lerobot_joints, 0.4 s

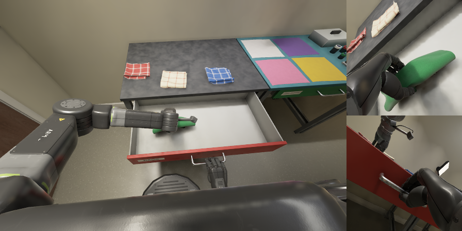R joints 6 47 -100 105 -86 -96 122, 210 -189 754, 77 0 -64, 64 1 77, 0, tips 15 41 123, 21 53 126, 4 51 125, -12 57 120, -28 56 108. L joints 67 12 -106 95 24 -75 99, 434 -34 784, 2 0 -100, -100 4 -2, 46, tips 17 -12 125, 20 -74 126, 4 -72 126, -12 -70 122, -28 -65 110. Torso joints 334. Base. Head -5 56. Camera 70 -8 1413, 54 -5 -84, -9 -100 0
{"right_j1.pos": 5.7, "right_j2.pos": 46.6, "right_j3.pos": -100.1, "right_j4.pos": 105.1, "right_j5.pos": -86.1, "right_j6.pos": -95.7, "right_j7.pos": 121.6, "right_grip.pos": 0, "right_thumb_x.pos": 15.1, "right_thumb_y.pos": 40.5, "right_thumb_z.pos": 123.4, "right_index_x.pos": 20.7, "right_index_y.pos": 53.0, "right_index_z.pos": 125.6, "right_middle_x.pos": 3.7, "right_middle_y.pos": 51.5, "right_middle_z.pos": 125.2, "right_ring_x.pos": -11.9, "right_ring_y.pos": 56.9, "right_ring_z.pos": 120.1, "right_little_x.pos": -27.7, "right_little_y.pos": 55.6, "right_little_z.pos": 108.3, "left_j1.pos": 66.6, "left_j2.pos": 12.0, "left_j3.pos": -105.7, "left_j4.pos": 94.5, "left_j5.pos": 24.0, "left_j6.pos": -75.2, "left_j7.pos": 99.2, "left_grip.pos": 47, "left_thumb_x.pos": 17.0, "left_thumb_y.pos": -12.4, "left_thumb_z.pos": 124.8, "left_index_x.pos": 19.6, "left_index_y.pos": -74.0, "left_index_z.pos": 126.0, "left_middle_x.pos": 3.8, "left_middle_y.pos": -71.9, "left_middle_z.pos": 125.7, "left_ring_x.pos": -12.2, "left_ring_y.pos": -70.1, "left_ring_z.pos": 121.8, "left_little_x.pos": -27.9, "left_little_y.pos": -64.8, "left_little_z.pos": 109.6, "t1.pos": 333.9, "forward.pos": 0.0, "left.pos": 0.0, "turn_left.pos": 0.0, "pan.pos": -5.0, "tilt.pos": 55.9}

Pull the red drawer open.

{"right_j1.pos": 5.6, "right_j2.pos": 46.7, "right_j3.pos": -100.2, "right_j4.pos": 105.3, "right_j5.pos": -86.3, "right_j6.pos": -95.8, "right_j7.pos": 122.1, "right_grip.pos": 0, "right_thumb_x.pos": 19.4, "right_thumb_y.pos": 71.4, "right_thumb_z.pos": 107.4, "right_index_x.pos": 19.4, "right_index_y.pos": 36.1, "right_index_z.pos": 117.7, "right_middle_x.pos": 3.7, "right_middle_y.pos": 47.5, "right_middle_z.pos": 122.2, "right_ring_x.pos": -11.5, "right_ring_y.pos": 52.9, "right_ring_z.pos": 118.4, "right_little_x.pos": -27.3, "right_little_y.pos": 52.2, "right_little_z.pos": 107.6, "left_j1.pos": 66.2, "left_j2.pos": 10.9, "left_j3.pos": -105.9, "left_j4.pos": 87.1, "left_j5.pos": 24.1, "left_j6.pos": -68.6, "left_j7.pos": 96.1, "left_grip.pos": 32, "left_thumb_x.pos": 19.3, "left_thumb_y.pos": -57.9, "left_thumb_z.pos": 110.6, "left_index_x.pos": 19.9, "left_index_y.pos": -48.1, "left_index_z.pos": 118.4, "left_middle_x.pos": 4.5, "left_middle_y.pos": -57.0, "left_middle_z.pos": 120.7, "left_ring_x.pos": -11.9, "left_ring_y.pos": -64.6, "left_ring_z.pos": 119.9, "left_little_x.pos": -27.7, "left_little_y.pos": -64.5, "left_little_z.pos": 109.5, "t1.pos": 334.0, "forward.pos": 0.0, "left.pos": 0.0, "turn_left.pos": 0.0, "pan.pos": -4.8, "tilt.pos": 55.9}
